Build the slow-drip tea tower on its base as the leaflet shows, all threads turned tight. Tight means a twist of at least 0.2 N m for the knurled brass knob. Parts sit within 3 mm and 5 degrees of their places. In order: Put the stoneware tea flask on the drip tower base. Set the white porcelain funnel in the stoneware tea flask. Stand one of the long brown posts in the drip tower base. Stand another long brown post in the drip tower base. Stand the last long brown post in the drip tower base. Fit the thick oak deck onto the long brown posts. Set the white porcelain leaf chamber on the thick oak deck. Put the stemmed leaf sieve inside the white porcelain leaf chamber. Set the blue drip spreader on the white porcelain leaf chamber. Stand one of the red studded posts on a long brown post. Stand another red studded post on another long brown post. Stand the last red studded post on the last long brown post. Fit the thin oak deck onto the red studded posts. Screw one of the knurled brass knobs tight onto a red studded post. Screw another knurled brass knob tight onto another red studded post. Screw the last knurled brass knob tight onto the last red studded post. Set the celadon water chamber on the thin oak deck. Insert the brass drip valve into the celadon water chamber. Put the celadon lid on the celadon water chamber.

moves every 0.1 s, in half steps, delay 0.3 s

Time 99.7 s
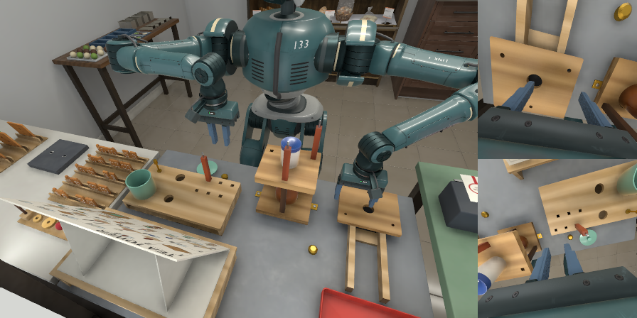C544 R477611391500600500406500535027e414558432 L576655364500600499406500535087e643572383

R477514514
R489508505
R494504503
hold
hold
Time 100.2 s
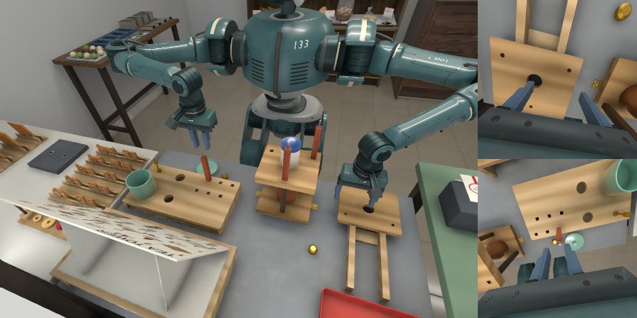C544 R463620398500600500406500535027e405565447 L576655364500600499406500535087e644572383

hold
R500512500
R500528500
R500548500e500512497
R500560500
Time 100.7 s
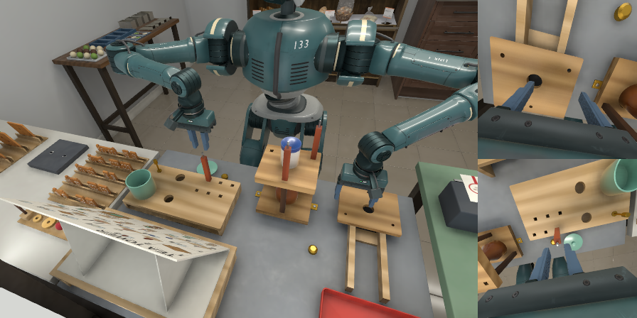C544 R462621399500600500406500535027e405565448 L576655364500600499406500535087e643572383

R500562500
R500554500
R500538500
R500522500
hold
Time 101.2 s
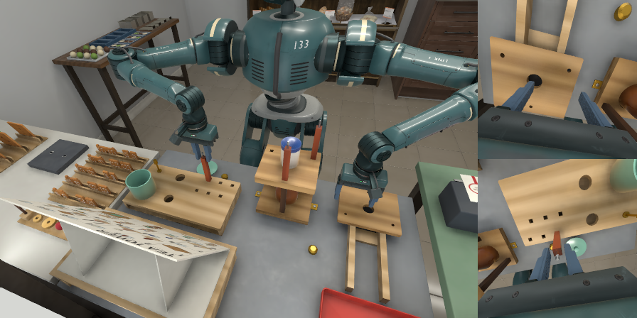C544 R462635399500600500406500535027e405570447 L576655364500600499406500535087e643572383

R500502500
R500500500500500500480
hold
hold
hold
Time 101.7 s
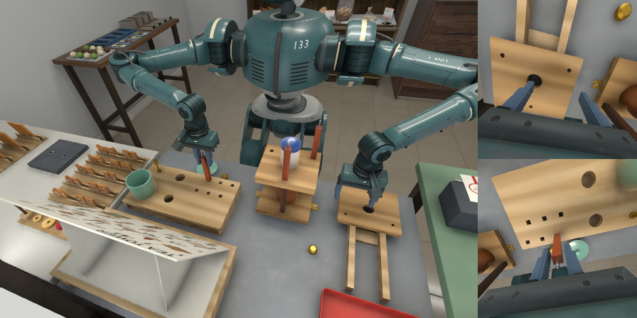C544 R462639399500600500406500535027e405572447 L576655364500600499406500535087e643572383

hold
hold
R500486500 L499510499
R503470500 L500524500
R518458499 L500536500
R540448498 L500538500
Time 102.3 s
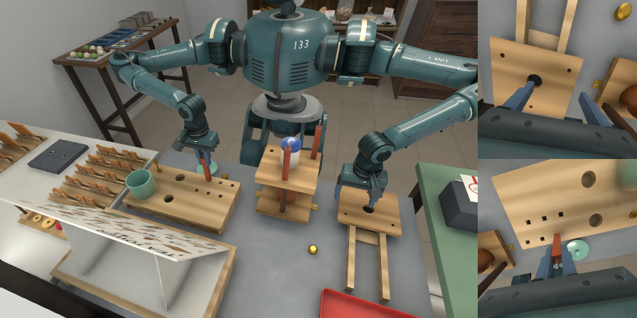C544 R462639399500600500406500535015e405572447 L576656364500600499406500535087e643572383

R567438494 L501530499
R586432495e540456426 L500518500500500500473
R595430495 L500508500
R598428495
R598426495
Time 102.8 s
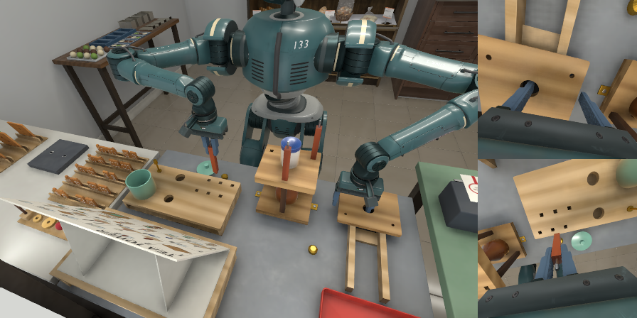C544 R472625398500600500406500535015e408567441 L576664364500600499406500535087e641574381

R595428495
R585438496
R574450496
R561468497
R552484497
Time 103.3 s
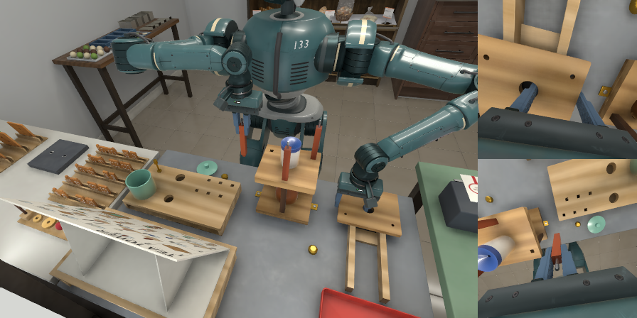C544 R498606397499600500406499535015e424554420 L576664364500600499406500535072e641575380

R550494497
R547500497
R534502498
R520502498
R507502499
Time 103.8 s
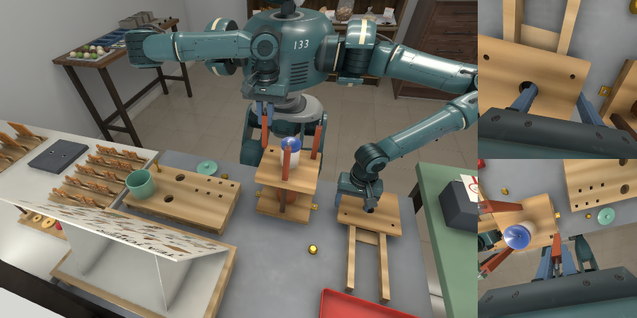C544 R514600397499600500406499535015e439548411 L576664364500600499406500535072e641575380

R503504500
hold
hold
hold
R499506501
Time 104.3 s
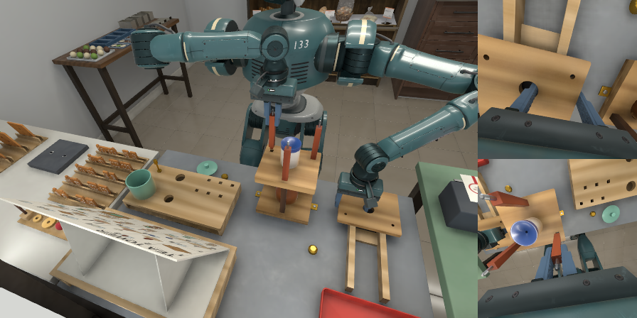C544 R518601397500600500406500535015e443548409 L576664364500600499406500535072e641575380

R499512501
R500518500499498499500
R500520500
R500520500
R500514500
R500508500
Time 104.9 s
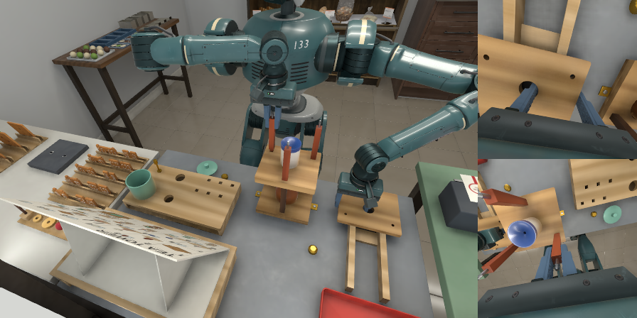C544 R517604397500600500406500534015e443549408 L576664364500600499406500535072e641575380

hold
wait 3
R500504500500500500512
hold
hold
hold
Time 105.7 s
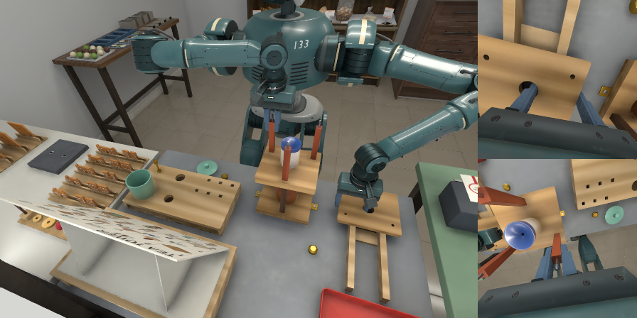C544 R517606397500600499406500534015e443550408 L576664364500600499407500535072e641575380

R500494500 L500494500500502500500
R500482500 L500482500
R500460500 L496460501500510500500
R499434501 L487430504500528500500
R491418503 L481406507499544499500
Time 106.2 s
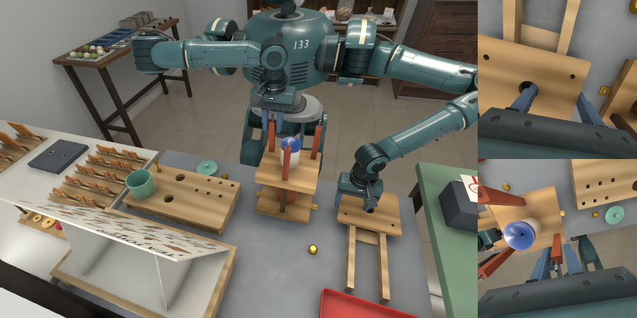C544 R517606397500600499406500534027e443550408 L576664364500600499407500536072e641575381

R476418509501494501500 L477388508499554499500e501464504
R459432515501488501500 L476380509501560499500e497456500
R444460517500480500500 L474376508501564499500
R444488517500478500514 L473376509500564500500
R457510513500484500500 L474376511500562500500
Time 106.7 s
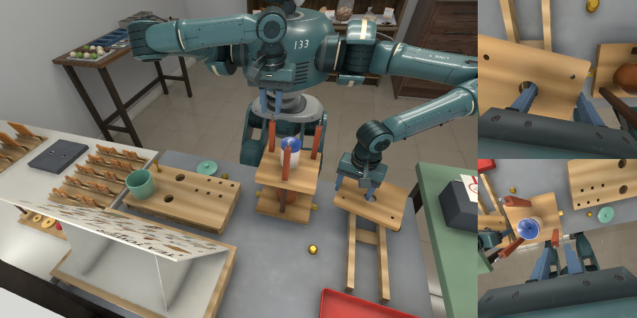C544 R515589397500600500406500533027e441543412 L573644365500600499421501561072e643569383

R471532511500490500500 L476378509500562500500
R473560509501490501500 L476380507500562500500e475450491
R466582511501488501500 L476392507500556500500e473450492
R457600513500486500500 L481412507499544499500e477460494
R456608515500484500500 L486438505499534499500e482474493
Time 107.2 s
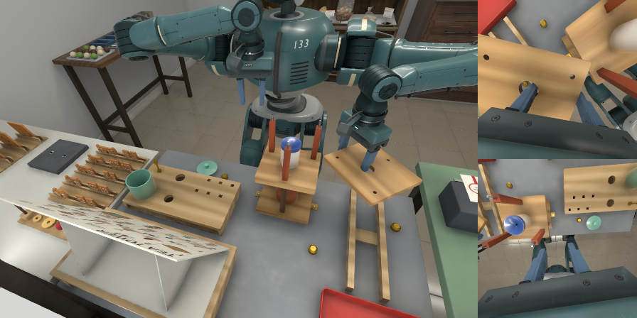C544 R503587401500600499402500518041e431545418 L566611368499600499468501595072e641558382

R454612516500484500500 L487466504500530500500e485484493
R454614516500484500500 L484486504500540500500e485492490
R454614516500484500500 L474496508500562500500e476494484
R454612516500484500500e467556543 L466500513500584500500e469492480
R453612515500484500500 L461500515500596500500e467494477
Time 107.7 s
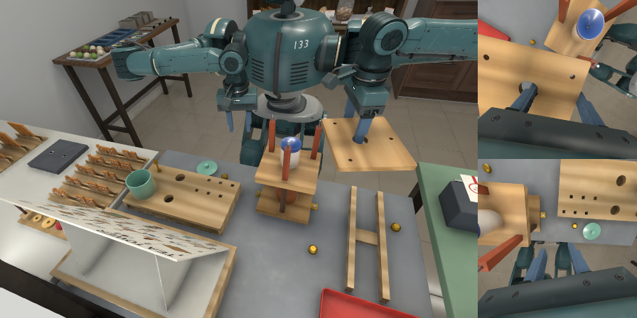C544 R492613404500600500400500505041e420562423 L561591370500600499508501600072e635549380

R456610515500484500500 L459500515499602501500e462496475
R457604513500484500500 L459498515499604501500e460498475
R464590512499488501500 L459498515500604500500e457498475
R476570509499492501500 L459500515500604500500e457502475
R487548504 L461500515499598501500e459504478
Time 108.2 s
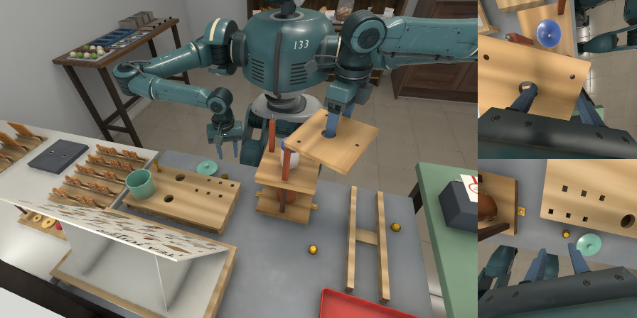C544 R480644408500600501400500490041e411578435 L553591373499600500575501566072e627547374

R494528500 L467498512499580501500e466504482
R500516500 L477500508500558500500e475502488
R500508500 L487500504500536500500
L493502501500518503500
R500500500 L496502501500508503500
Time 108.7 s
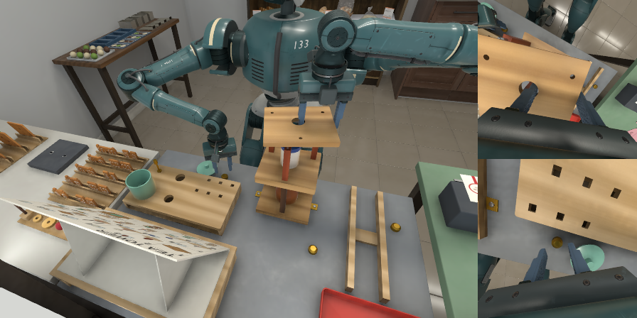C544 R474661410500600500401500484041e409585441 L542590377500600499599500483072e616548368

L499502501
hold
hold
L501508501
L501518501
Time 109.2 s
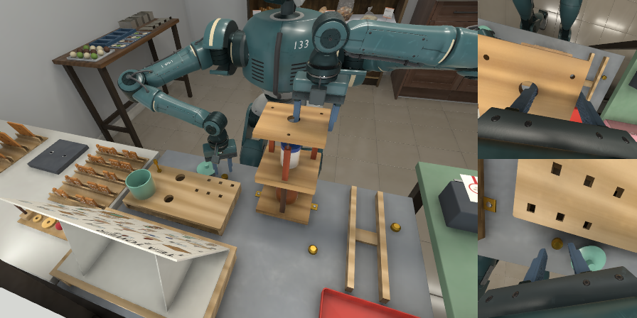C544 R474662410500600500401500484041e409586440 L540591377499600499594501465072e614548367

L501526499
L500528500
L500526500
L500520500
L500512500
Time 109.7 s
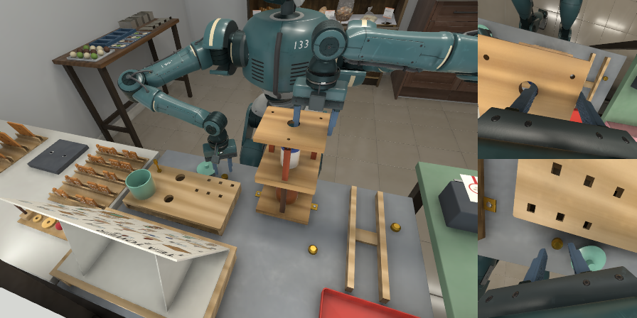C544 R474662410500600500401500484041e409586440 L540596377499600499594501466072e614550366

hold
hold
L500504500500498500515
hold
L500504500500500500500
hold
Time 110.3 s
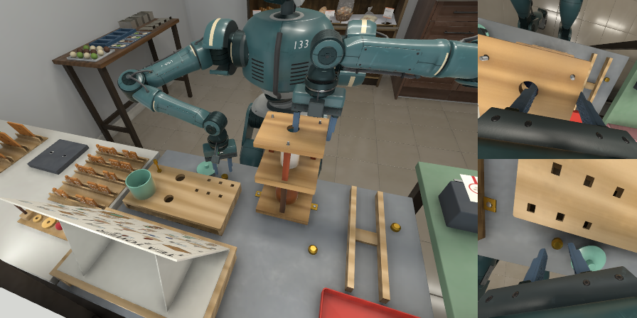C544 R474662410500600500401500484041e409586440 L540599377499600499594501466072e614552366

hold
hold
R500506500 L500492500
R500516500 L500478500
R500526500 L501462499
R500534500 L503452497
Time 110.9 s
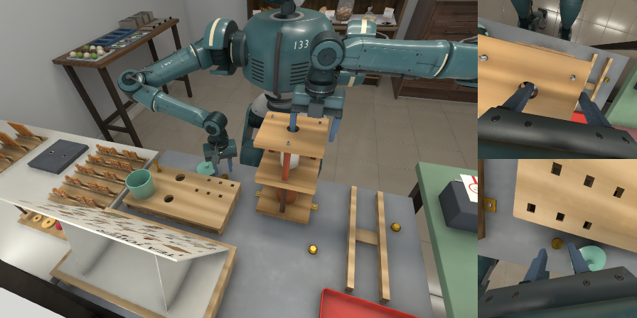C544 R474662410500600500401500484041e409586440 L540599377499600499594500466087e614552366

R501534501 L504456496503494503500e507480510
R500524500 L503470497507482507500e517488512
R501512499500500500473 L503480497512460516460
L504478496521436524460
R500500500 L503476494523426530460
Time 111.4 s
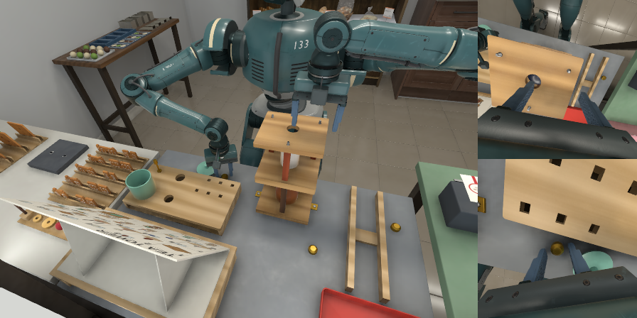C544 R474669410499600500401500484041e410589440 L541590377498600500595502468087e615549367

L503478494523432527500
L504484493525440523500
L506488492529440522500e553520532
L506490492541436522460e553524535
L509490492555428522465e554532539
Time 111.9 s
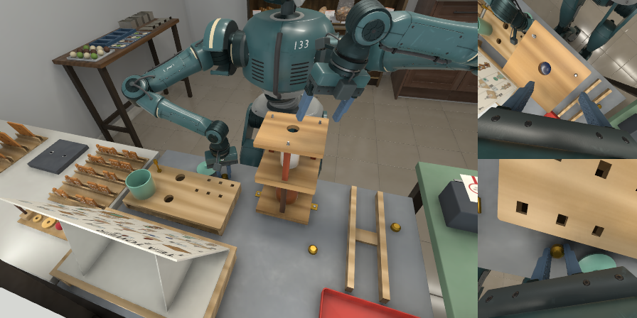C544 R474670410499600500401500484025e410590440 L542584376474596510595523521087e628552373

L509492489563424523500e556538544
L510492487569424523500e553536549
L512490489575430520500
L512488489583438515500
L510488487587446513500
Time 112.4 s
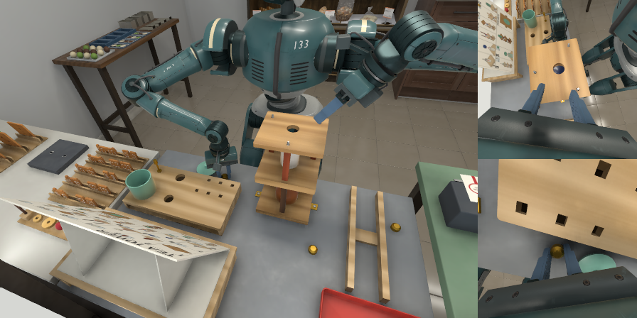C544 R474670410500600500401500484025e410590440 L544581373445581522557517581044e642560383

L512488486589448515500
L514486486593452513500
L514486486596460511500
L513490488589472509500
L512492489572482509500
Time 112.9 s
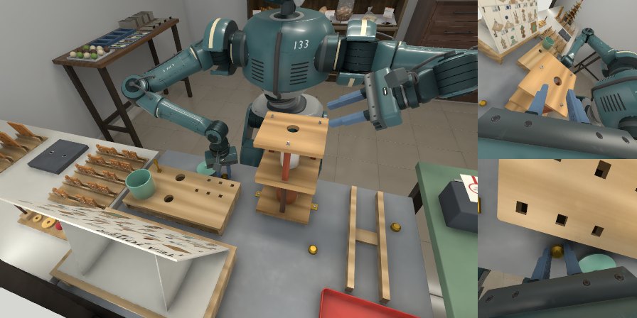C544 R474670410500600500401500484025e410590440 L547578370418548532506452587036e652568394

L509498492551490507500
L506508494534494504500
L503528497527496502500
L503550497524498502500
L504570496525500503500
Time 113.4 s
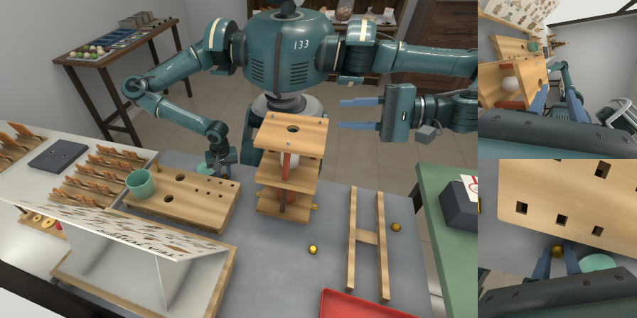C544 R474670410499600500401500484025e410590440 L550576367407515534497406534036e655572400

L504580496528500503500
L496570501524500502500
L481546507516498502500
L466524513508498500500
L456508517e488498476
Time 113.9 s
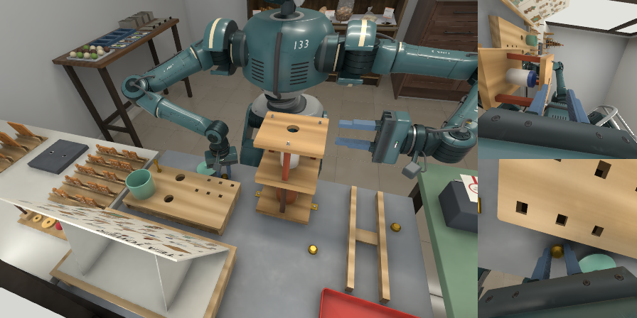C544 R474670410499600500401500484025e410590440 L551590366406503535500400509036e655574399

L459500515
L471498511
L484502507499500499464
hold
hold
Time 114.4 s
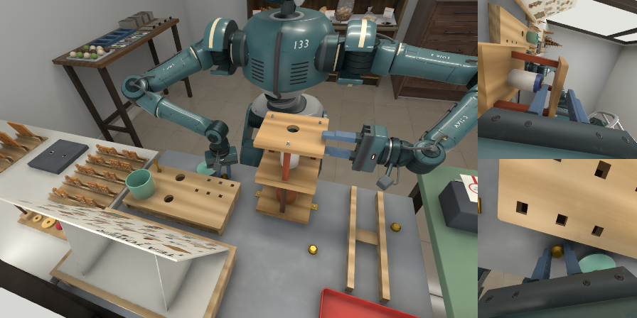C544 R474670410499600500401500484025e410590440 L543596369406500534500400501036e652575394

hold
hold
hold
hold
hold
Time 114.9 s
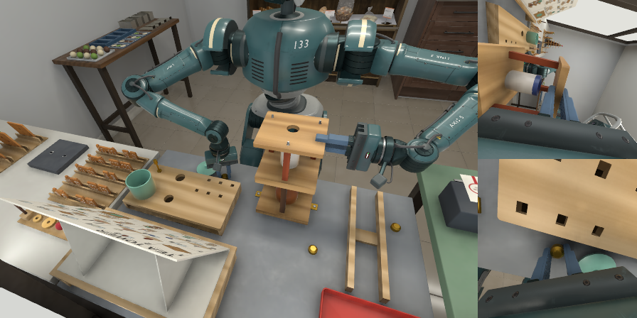C544 R474670410500600500401500484025e410590440 L541596370406501534500400501012e651575393

R500484500500498500500
R504466499500492500500
R510438496500472500500 L500500500500500500500
R517414495500450500500
R526392492500434500500e502432473
R528380492501426499500
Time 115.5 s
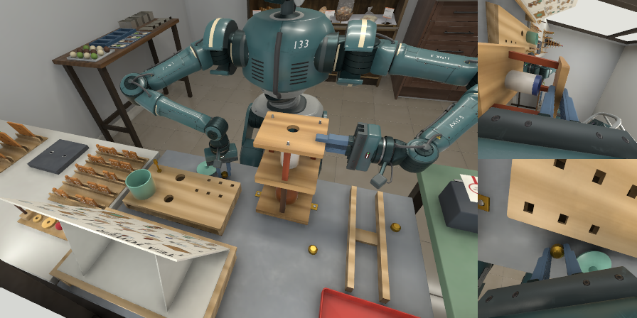C544 R475666410500600500402500479025e410589440 L541596370406500534500400501012e651575393

R527376491503422500500
R527380491501424501500
R527398491500436500500
R524418493500448500500
R519444493500458500500
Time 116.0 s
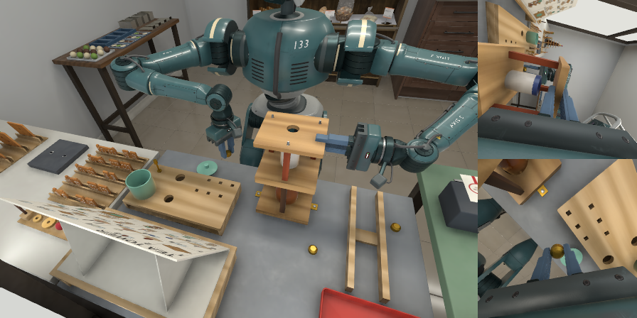C544 R481635408500600500434500425025e411572434 L541596370406500534500400501012e651575393

R516462493500460500500
R519462493501442499500
R524454491501420499500e517478481
R531446487500404500500e526472472
R536444488500396500500
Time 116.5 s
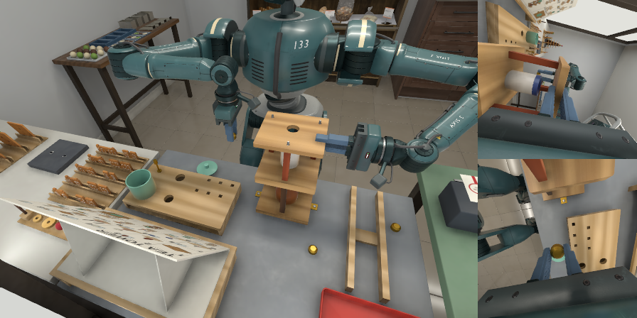C544 R487618406499600500475500403025e415562429 L541596370406500534500400501012e651575393

R537442487500394500500
R537442487500394500500
R537444487500396500500
R536448488500400500500
R530458491500420500500e532488475
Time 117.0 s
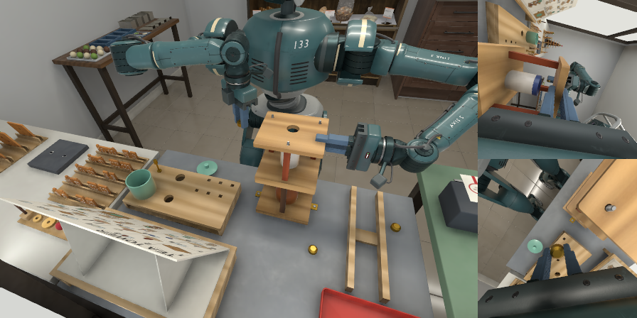C544 R496603403499600500561501421025e422556422 L541596370406500534500400501012e651575393

R523470492500438500500e523474489
R520478492500440500500e520472495
R523482492500434500500e521486488
R527484491500424500500e524482488
R531482489500414500500e529480486
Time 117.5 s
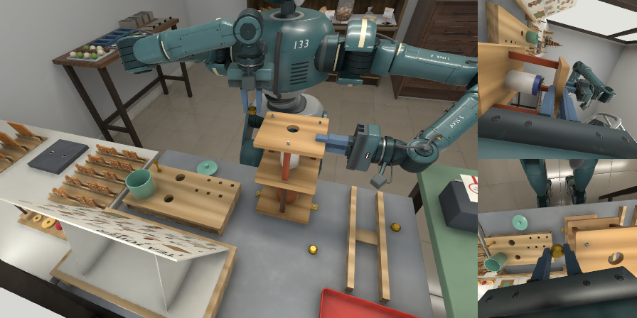C544 R504591401499600500599501485025e431552415 L541596370406500534500400501012e651575393

R534480489500404500500e533480485
R536480488500400500500e534484484
R533484488499410499500e531494484
R526486492499428499500
R517490495500452500500
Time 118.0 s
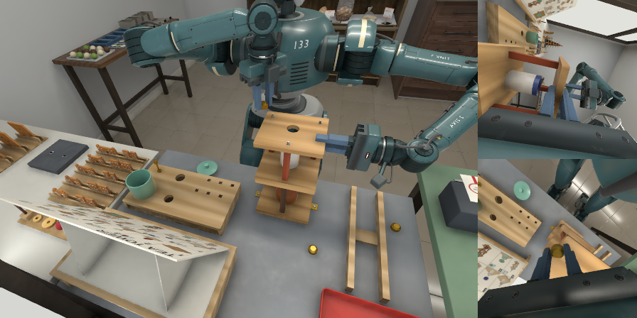C544 R512587398499600500581500558025e439547411 L541596370406500534500400501012e651575393

R510494496500472500500
R504498499500486500500
R501500499500494500500
hold
hold
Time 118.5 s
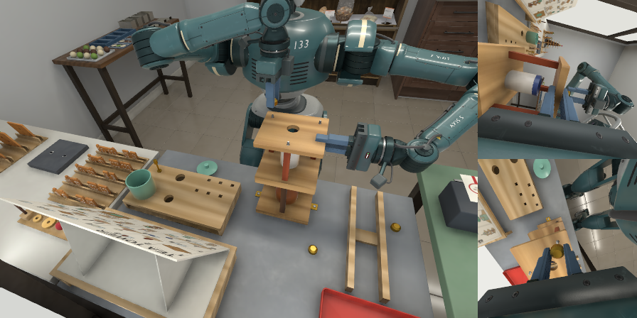C544 R517584397500600500544500590025e445547408 L541596370406500534500400501012e651575393

R499500501500500500500
hold
R500500500
R500506500
R500514500
R500526500
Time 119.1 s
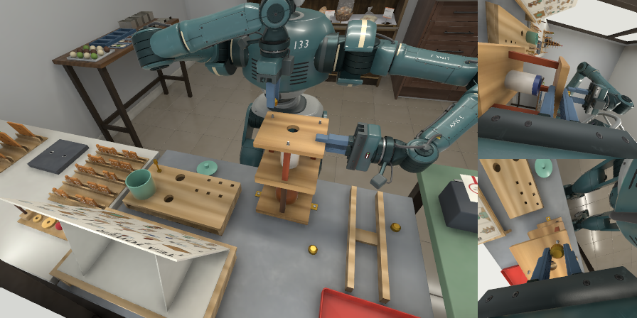C544 R517584397500600500542500591025e445548408 L541596370406500534500400501012e651575393

R500532500
R500532500
R500526500
R500520500
R500514500
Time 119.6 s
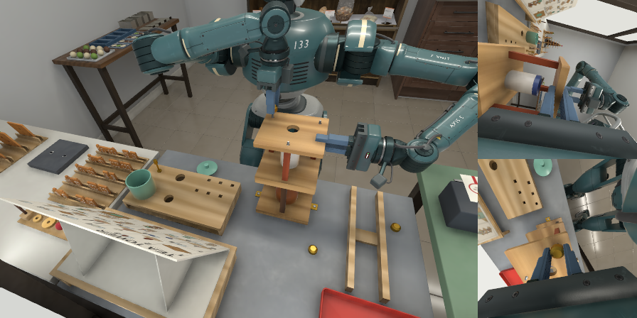C544 R517590397500600500542500591025e445550407 L541596370406500534500400501012e651575393

R500508500
hold
hold
R500504500500550500500
R500504500500600500500e497472511
R500504500500620500500
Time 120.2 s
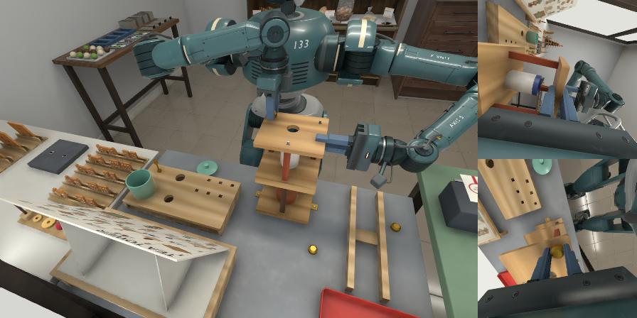C544 R517593397500600500542500591025e444553406 L541596370406500534500400501012e651575393

R500504500501622499500
R500504500501624499500e500466514
R499504501500624500500
R499504501500624500500
R500504500500624500500e504462518
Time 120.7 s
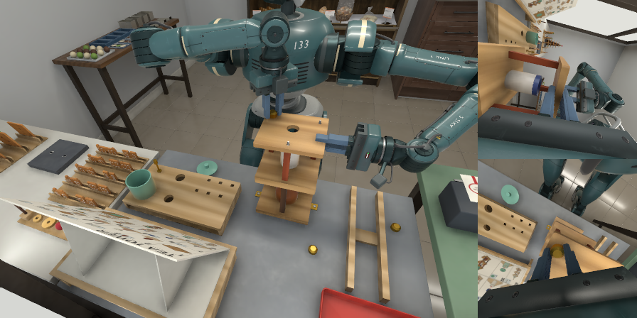C544 R517593397500600500597500523025e443547409 L541596370406500534500400501012e651575393

R500504500500624500500
R501504501500624500500e507458521
R500504500500624500500
R500504500500622500500
R500504500500622500500e512458524
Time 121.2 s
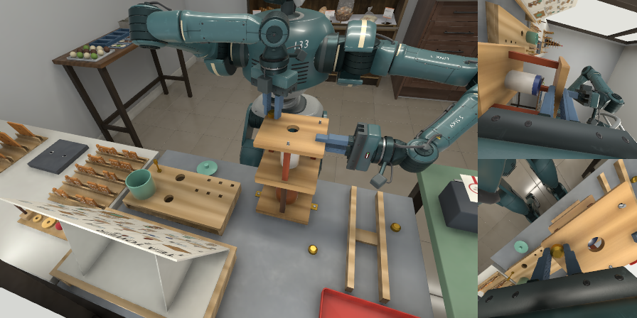C544 R517594397499600500563500422025e444537413 L541596370406500534500400501012e651575393

R501504501500624500500
R501504501500624500500
R500504500500624500500e522456529
R500504500500624500500
R500504500500624500500
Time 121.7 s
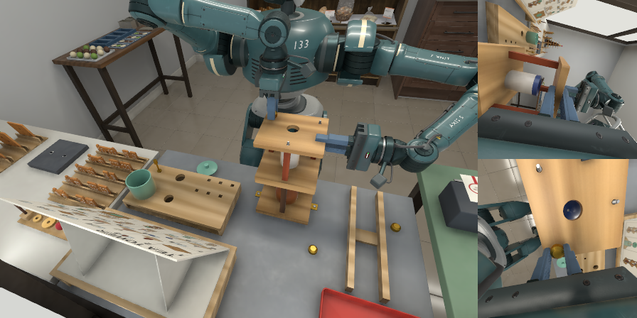C544 R517594397499600500458500409025e447526419 L541596370406500534500400501012e651575393

R500504500500624500500e535456533
R500504500500624500500
R500504500500624500500
R500504500500624500500
R499504499500624500500e552462539
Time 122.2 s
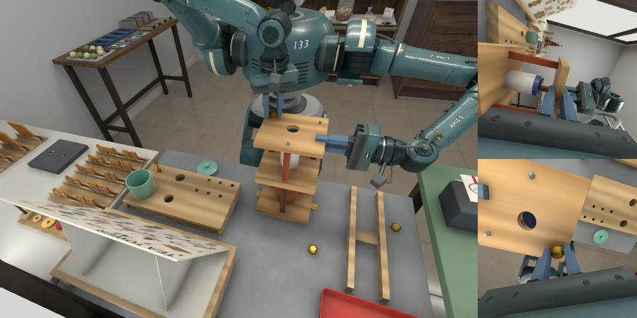C544 R517594397500600500400500499025e453515428 L541596370406500534500400501012e651575393

R499504499500624500500e543472531
R500504500500624500500e525486515
R500506500500614500500e524488513
R500504500500574500500
hold
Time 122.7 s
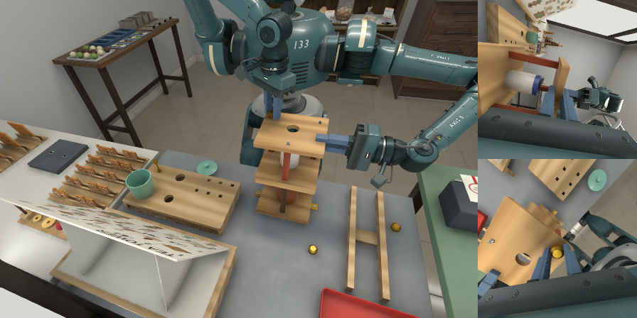C544 R517594397500600500456500590025e464505437 L541596370406500534500400501012e651575393

hold
hold
R500506500500502500510
hold
R500502500
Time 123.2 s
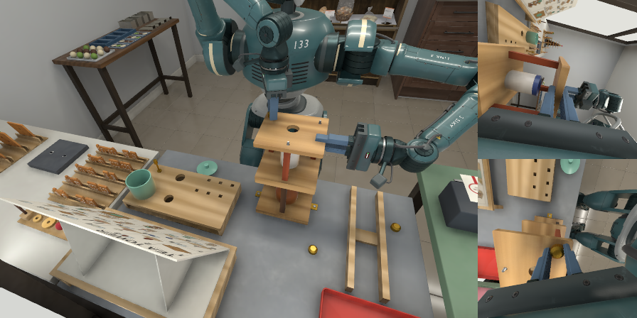C544 R517594397500600500498500600025e467503440 L541596370406500534500400501012e651575393

hold
R500498500500472500500
R500496500500426500500
R500496500500392500500
R500498500500382500500
